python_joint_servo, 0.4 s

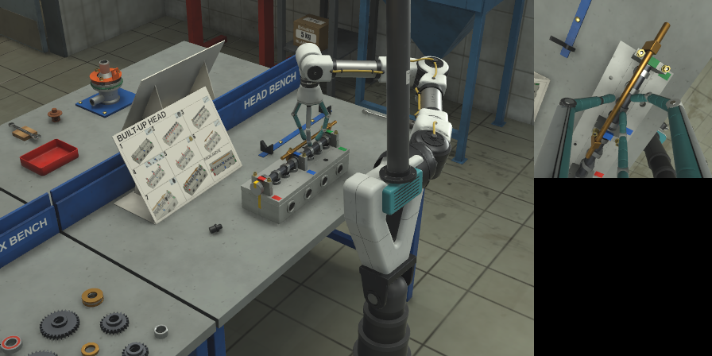R joints 110 62 -94 112 98 -97 -134, 557 -332 145, 0 -4 -100, -100 -8 0, 34, tips 0 -24 199, 20 12 199, -20 12 200. Torso joints 283. Base. Camera -824 1310 1388, 58 -60 -54, -73 -69 -2
arm.servo_j([1.911, 1.076, -1.642, 1.955, 1.703, -1.697, -2.345])
arm.gripper.move(0.034)
arm.move_thumb(0.000, -0.024, 0.199)
arm.move_index(0.020, 0.012, 0.199)
arm.move_middle(-0.020, 0.012, 0.200)
torso.move(0.283)
base.move(0.000, 0.000, 0.000)

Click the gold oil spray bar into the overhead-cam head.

arm.servo_j([1.910, 1.080, -1.641, 1.945, 1.700, -1.699, -2.359])
arm.gripper.move(0.017)
arm.move_thumb(0.000, -0.014, 0.198)
arm.move_index(0.010, 0.006, 0.198)
arm.move_middle(-0.010, 0.005, 0.198)
